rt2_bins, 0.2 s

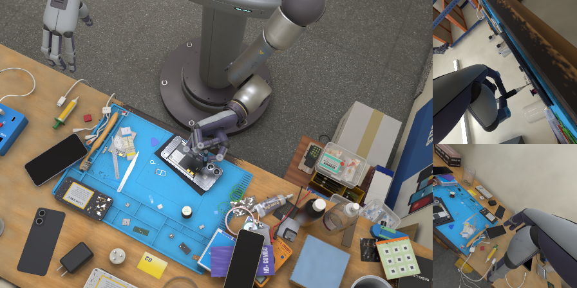R 562 -234 276, 0 0 -100, 100 0 0, 106, tips 16 -12 136, 28 115 137, 5 116 138, -18 116 134. L 692 115 86, 98 21 -2, -21 97 -9, 0, tips 16 -40 113, 24 -61 114, 6 -32 78, -11 -28 71. Camera 1059 178 1154, -37 -4 -93, -28 96 7

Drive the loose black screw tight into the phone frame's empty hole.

0 128 128 128 128 128 128 0 128 128 128 128 128 128 128 128 128 128 128 128 128 128 128 128 129 123 254 128 128 128 128 128 128 128 128 128 128 128 128
